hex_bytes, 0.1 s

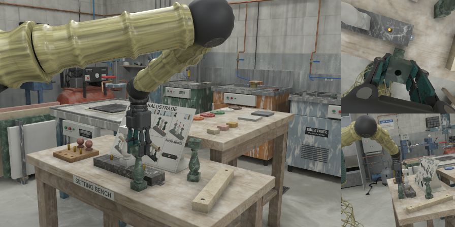R -116 355 1143, -1 100 -1, 76 0 -65, 46. Base. Camera 1271, 0 19 98, 100 -1 0

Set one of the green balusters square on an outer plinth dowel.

80D803740800800800AEA800800800
